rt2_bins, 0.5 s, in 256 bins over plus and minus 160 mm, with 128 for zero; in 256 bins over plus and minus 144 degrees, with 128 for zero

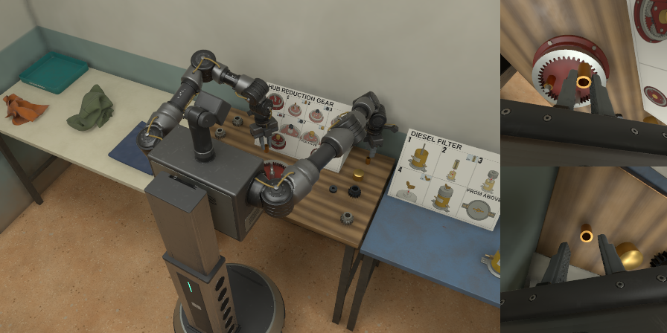R 691 -366 76, 0 0 -100, -74 -67 0, 41. L 448 14 143, -7 -11 -99, 83 -55 0, 20. Base. Camera -710 -721 1565, 54 39 -75, 52 -85 -6

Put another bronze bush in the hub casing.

0 128 128 128 128 128 128 160 112 104 112 128 128 126 255 128 128 128
